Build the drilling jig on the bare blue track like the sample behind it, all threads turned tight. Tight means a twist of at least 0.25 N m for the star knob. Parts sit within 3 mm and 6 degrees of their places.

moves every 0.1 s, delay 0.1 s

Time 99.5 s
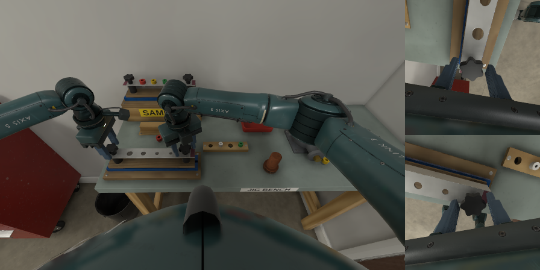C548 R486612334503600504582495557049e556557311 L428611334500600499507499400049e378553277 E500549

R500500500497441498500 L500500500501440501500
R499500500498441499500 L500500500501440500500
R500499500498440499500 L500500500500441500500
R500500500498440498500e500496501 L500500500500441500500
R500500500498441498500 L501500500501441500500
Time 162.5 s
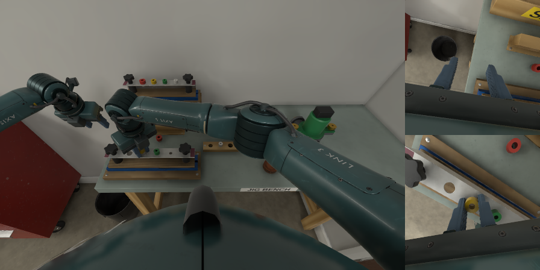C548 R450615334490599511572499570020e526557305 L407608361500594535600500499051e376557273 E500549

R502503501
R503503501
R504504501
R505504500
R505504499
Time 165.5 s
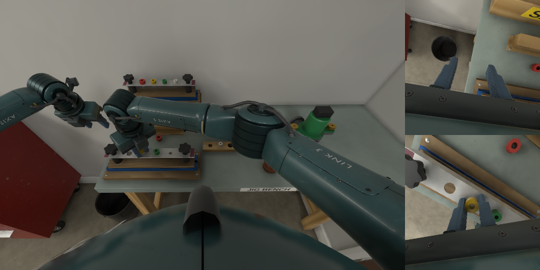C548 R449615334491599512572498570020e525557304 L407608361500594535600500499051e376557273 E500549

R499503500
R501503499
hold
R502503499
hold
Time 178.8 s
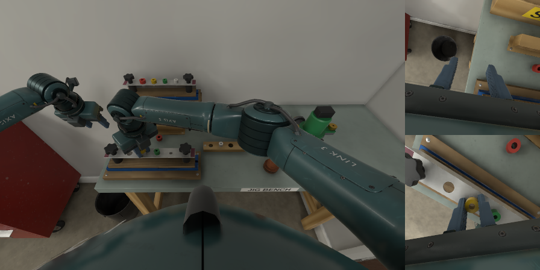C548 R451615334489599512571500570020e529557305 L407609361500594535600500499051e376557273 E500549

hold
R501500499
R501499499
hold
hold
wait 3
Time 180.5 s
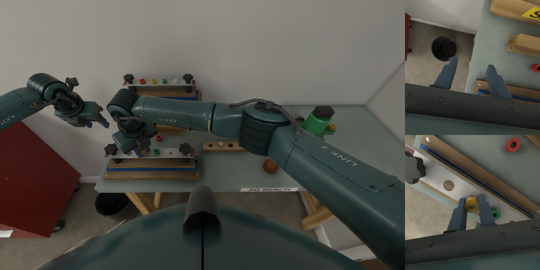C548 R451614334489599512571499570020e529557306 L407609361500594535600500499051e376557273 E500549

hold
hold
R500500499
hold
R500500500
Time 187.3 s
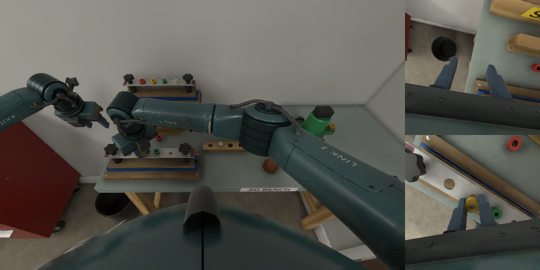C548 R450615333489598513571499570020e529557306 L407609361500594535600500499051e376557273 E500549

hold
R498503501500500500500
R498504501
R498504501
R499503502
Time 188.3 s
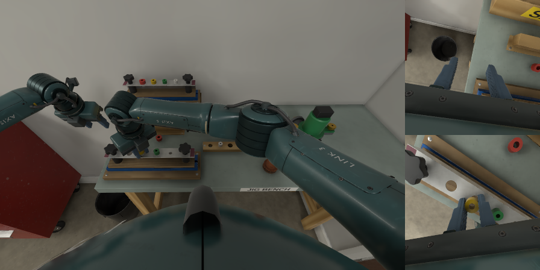C548 R449615334489599513571499570020e527557305 L407608361500594535600500499051e376557273 E500549

R497504504
hold
R501503502
R502503501
R503504502
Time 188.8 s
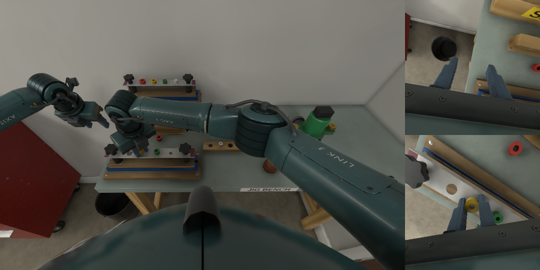C548 R449615334488598513571499570020e527557305 L407609361500594535600500499051e376557273 E500549

R504504503
R505504503
R506504503
R506504503
hold
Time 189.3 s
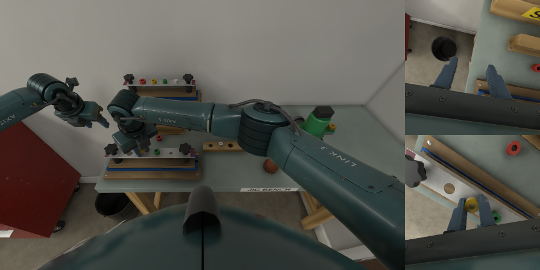C548 R450615335488598513571500570020e528557305 L407609361500594535600500499051e376557273 E500549

R503504501
R503504501
R504504501
R504504500
R503504499
R503504499
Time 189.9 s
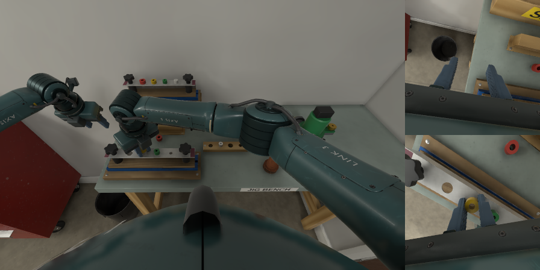C548 R451615335488598513571500570020e530557306 L407609361500594535600500499051e376557273 E500549

R503504498
R502504498
R501504498
R501504497
R501504496
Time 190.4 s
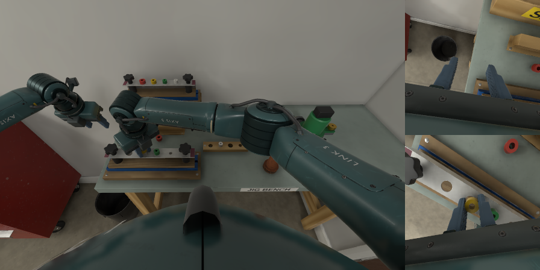C548 R451615334488598514571499570020e530557306 L407609361500594535600500499051e376557273 E500549

R500504496
hold
R499504497
R498504497
R498504496
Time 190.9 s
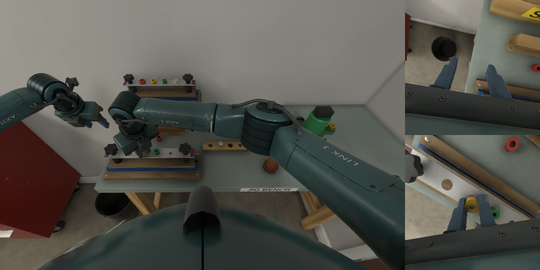C548 R451615333489598514572499570020e530557306 L407609361500594535600500499051e376557273 E500549

R498504497
R497503498
hold
R499504499
R499504500
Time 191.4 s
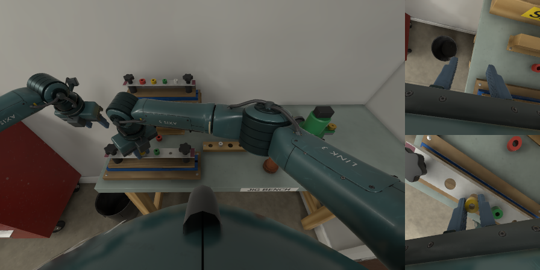C548 R450615333489598513571499570020e529557306 L407609361500594535600500499051e376557273 E500549

R498504500
hold
R498504501
R498504501
R498503501
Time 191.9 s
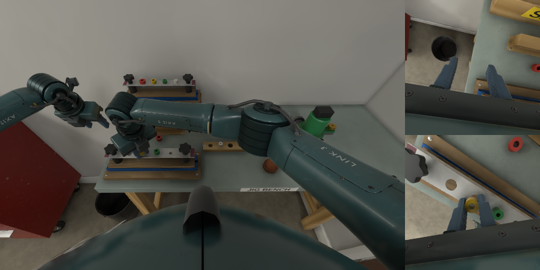C548 R450615333489598513571499570020e528557306 L407608361500594535600500499051e376557273 E500549

R498503501
R498504502
hold
R497503503
R497503504
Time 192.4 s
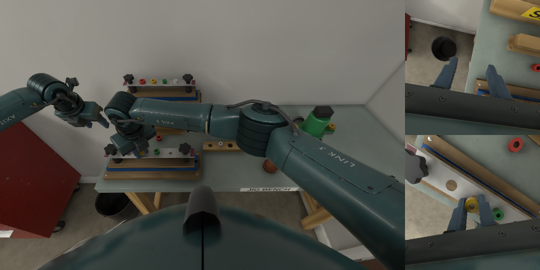C548 R449615333489599513571499570020e527557305 L407608361500594535600500499051e376557273 E500549

R496504504
R496504502
R498503501
R500503501
R501503501
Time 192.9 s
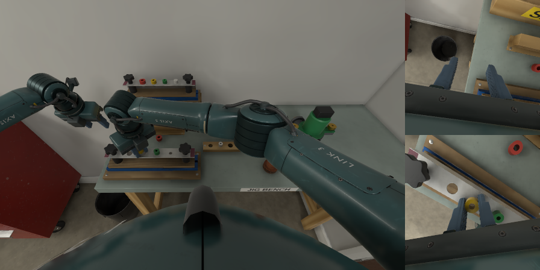C548 R449615334489599513571499570020e527557305 L407608361500594535600500499051e376557273 E500549

R501504502
R502504503
R503504503
R504504504
R505504505
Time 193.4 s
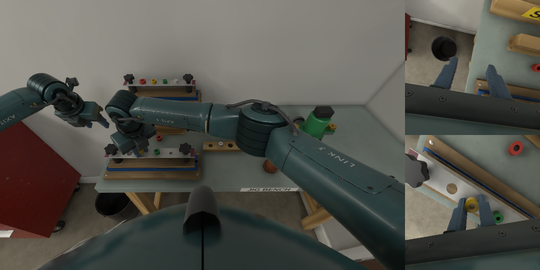C548 R449615334488598513571500570020e527557305 L407609361500594535600500499051e376557273 E500549

R505504504
R505504504
R504504503
R504504502
hold
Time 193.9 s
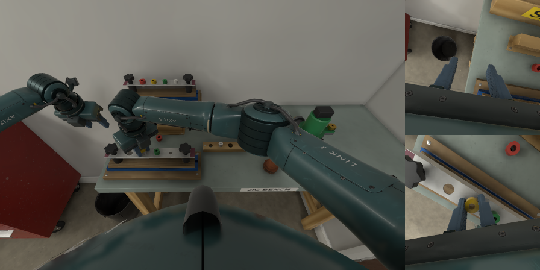C548 R450615335488598513571500570020e529557306 L407609361500594535600500499051e376557273 E500549

R504504501
R504504500
hold
R503504499
R503504499
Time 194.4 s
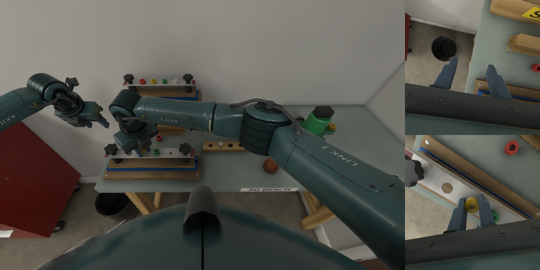C548 R451615335488598513571499570020e529557306 L407609361500594535600500499051e376557273 E500549

R503504499
R503504498
R502504497
hold
R501504498
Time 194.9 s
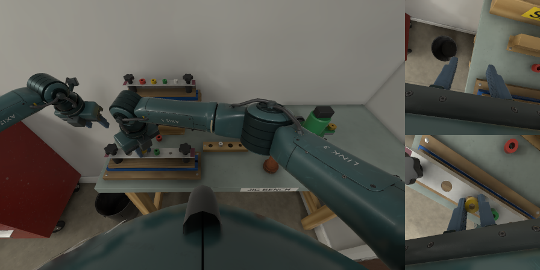C548 R451615334488598514571499570020e530557306 L407609361500594535600500499051e376557273 E500549

R501504497
R500504496
hold
R499504497
R499504496
R498504496
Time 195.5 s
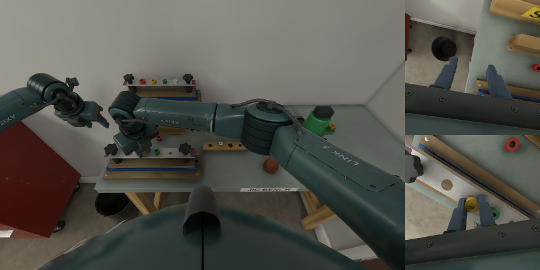C548 R451615334489598514572499570020e530557306 L407609361500594535600500499051e376557273 E500549

R497504497
hold
R498504500
R498504501
hold
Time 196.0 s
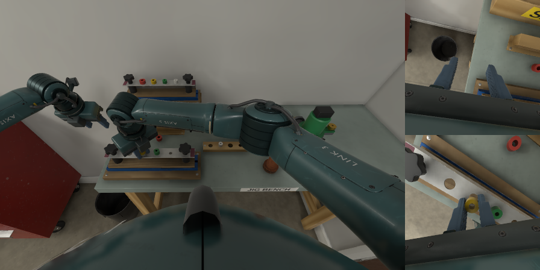C548 R450615333489598513571499570020e529557306 L407608361500594535600500499051e376557273 E500549

R498503502
hold
R499504503
R499504503
R499503504
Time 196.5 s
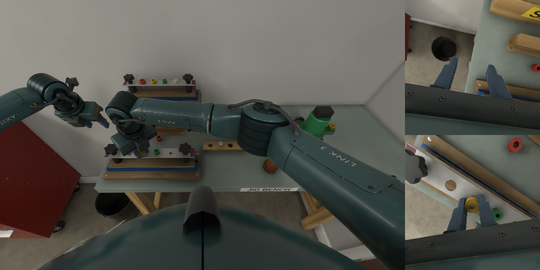C548 R450615333489599513571499570020e528557306 L407608361500594535600500499051e376557273 E500549

R501503505
R502504505
R502504503501502500500
R503504503
R503504502500500499500
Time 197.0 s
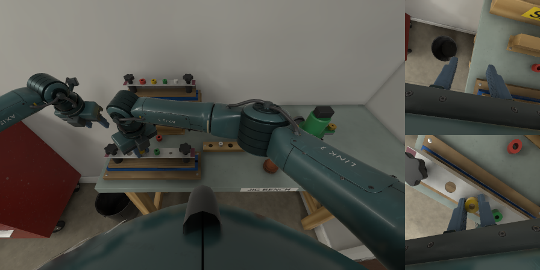C548 R450615334488598513572500570020e528557306 L407608361500594535600500499051e376557273 E500549

R503504502500497499500
R503504502
R504504501501500499500
R504504501501503499500
R503504501500503499500
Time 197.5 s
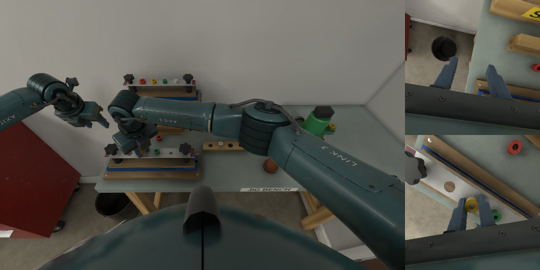C548 R450615334488598513571500571020e529557306 L407609361500594535600500499051e376557273 E500549

R502504500500501499500
R501504500500497499500
R500504499
R501504499500499499500
R500504499500502499500
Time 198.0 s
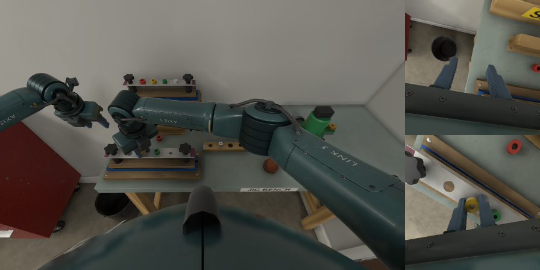C548 R450615334488598513571499571020e529557306 L407609361500594535600500499051e376557273 E500549

R500504498500503499500
R499504498
R498504499500498500500
R498504498500496500500
R497503498
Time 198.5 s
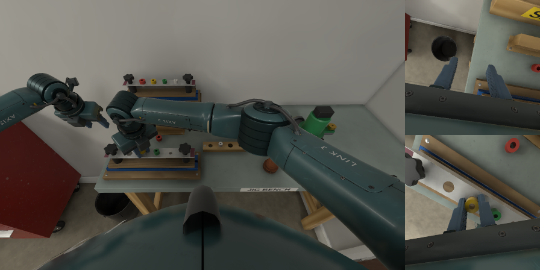C548 R450615334489598513572498570020e528557306 L407609361500594535600500499051e376557273 E500549

R498504499500501500500
R498504500499504500500
R500503500
R500503500500499500500
hold
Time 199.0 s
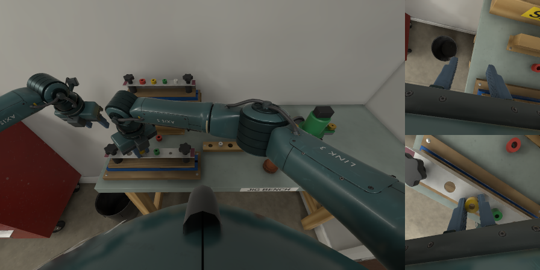C548 R450615334489599513573499569020e528557305 L407608361500594535600500499051e376557273 E500549

hold
R500499500
R500499501500500500500
R500499501
hold
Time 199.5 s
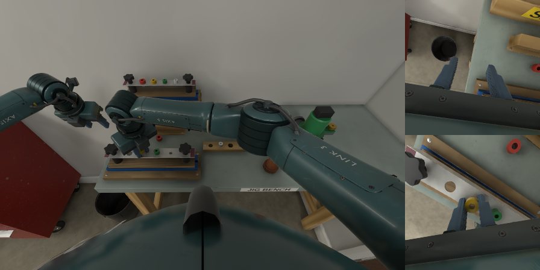C548 R450614334489599513571499570020e528556305 L407609361500594535600500499051e376557273 E500549

hold
R500499500500500501500
R500497499
R500498499
R500502499
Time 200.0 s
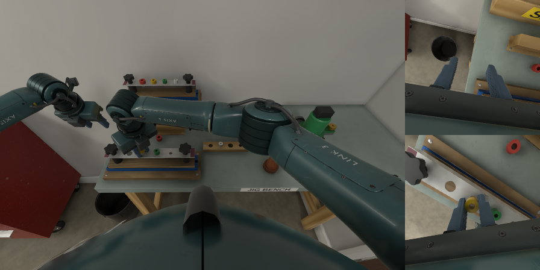C548 R450614334488598513571499570020e529556306 L407609361500594535600500499051e376557273 E500549

R500506500
R500506500
R500505500
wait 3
R500508500
R500510500
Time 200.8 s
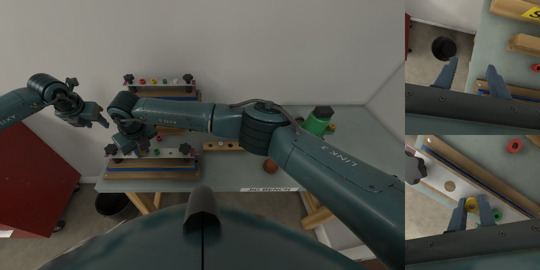C548 R450615334488598513571499570020e529557306 L407609361500594535600500499051e376557273 E500549

R500512500
R500515500
R500517500
R500520500
R499501501
hold
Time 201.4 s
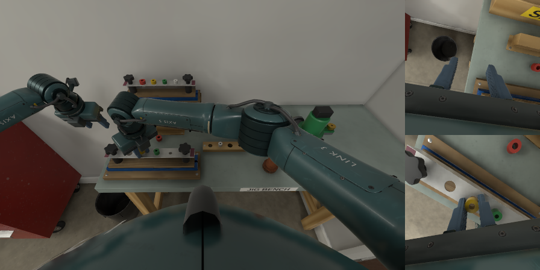C548 R449615334487598514571499570020e528557306 L407608361500594535600501499051e376557273 E500549

hold
hold
hold
hold
R501500499
R501499499
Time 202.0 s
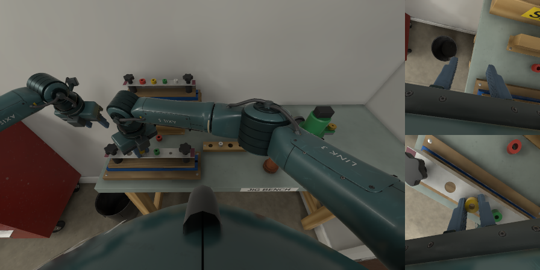C548 R450615334488598513571499570020e529556306 L407608361500594535600500499051e376557273 E500549

hold
hold
R499499500
hold
hold
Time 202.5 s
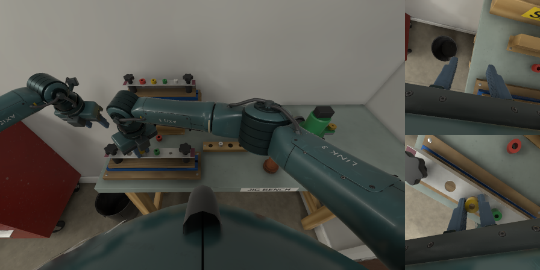C548 R450614334488598513571499570020e529556306 L407609361500594535600500499051e376557273 E500549

hold
R500499500
hold
R500499500
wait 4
R500496500
R500493500
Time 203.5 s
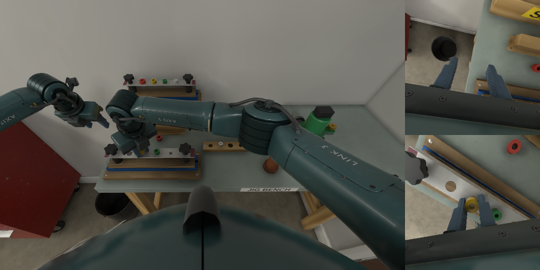C548 R450614334488598513571499570020e529556306 L407609361500594535600500499051e376557273 E500549

hold
R501498500
hold
R500500500
hold
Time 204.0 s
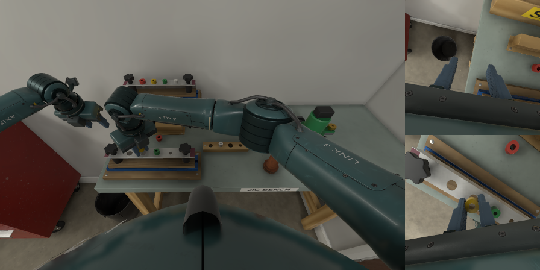C548 R450612334488598513571499570020e529555306 L407609361500594535600500499051e376557273 E500549

R500503500501500500500
R501505501
R501506501501500501500
R500506501
R500506500
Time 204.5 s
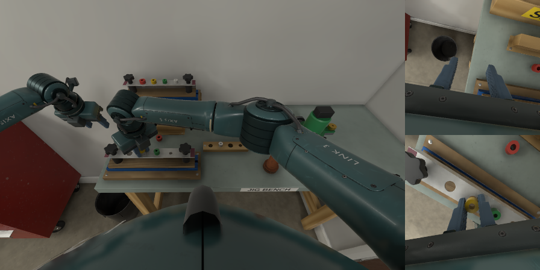C548 R450614334487598514571499570020e530556306 L407609361500594535600500499051e376557273 E500549

R500505500
R500500500
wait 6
R500501500
R500503500
R500504500
hold
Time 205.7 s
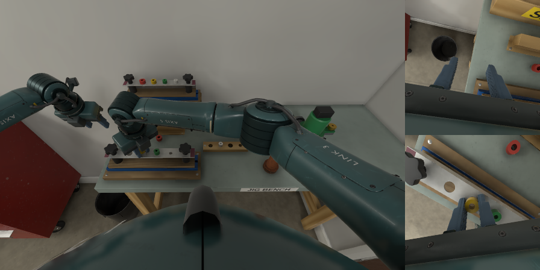C548 R450615334487598514571499570020e530557306 L407608361500594535600500499051e376557273 E500549

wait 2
R501504500
hold
R500504499
R499504499
R499503500
R500504501
hold
R499503501
R500503501
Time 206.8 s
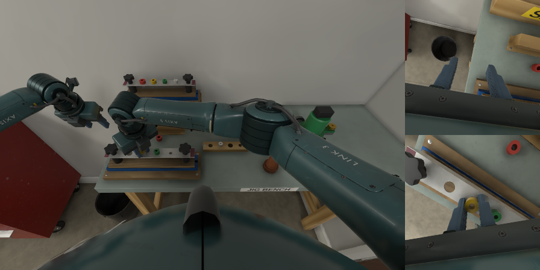C548 R450615334487598514571499570020e529557306 L407608361500594535600500499051e376557273 E500549

R501504502
R502503501
hold
R502504500
hold
R503504499
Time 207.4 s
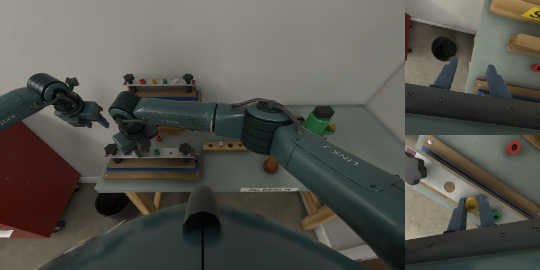C548 R450615334486598514571500570020e530557306 L407609361500594535600500499051e376557273 E500549

R502504498
R501504498
R500504499
R499504499
R498504498
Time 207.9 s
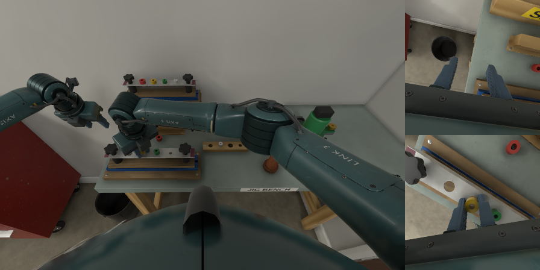C548 R450615334487598515571499570020e530557306 L407609361500594535600500499051e376557273 E500549

R497504499
R497503500
R496504500
R497503501
R498503502
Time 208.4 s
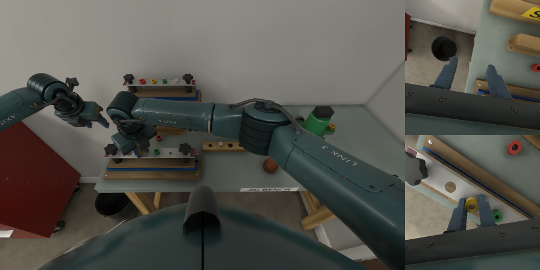C548 R449615334487598514571499570020e529556306 L407608361500594535600500499051e376557273 E500549

R500503503
R501503503
R503504503
R504504503
R505504503
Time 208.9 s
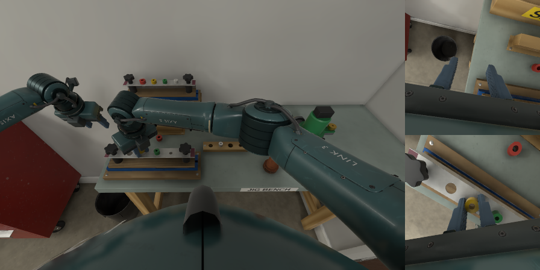C548 R450615334486598514571500570020e529557306 L407609361500594535600500499051e376557273 E500549

R505504503
R506504502
R505504501
R504504500
hold
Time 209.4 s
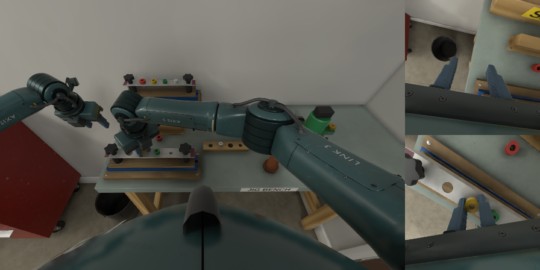C548 R451615335486598514571500570020e531557306 L407609361500594535600500499051e376557273 E500549

R502504498
R502504497
R501504497
R500504496
R499504496
